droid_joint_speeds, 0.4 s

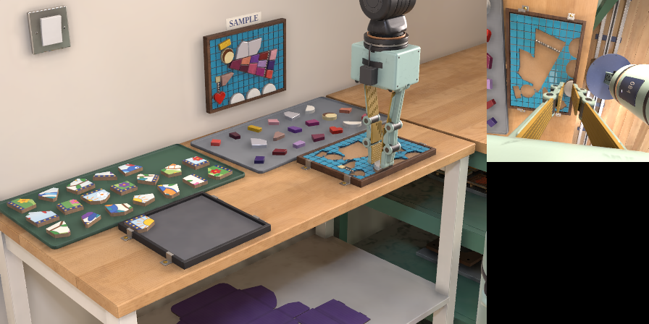R joints 1 16 144 0 20 87, 449 -11 46, -1 0 -100, -100 -3 1, 21. Torso joints 28. Camera -598 1236 723, 71 -58 -39, -64 -76 -2

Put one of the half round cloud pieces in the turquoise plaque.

[0.00, 0.03, 0.01, 0.00, -0.04, 0.00, 0.90, 0.000]
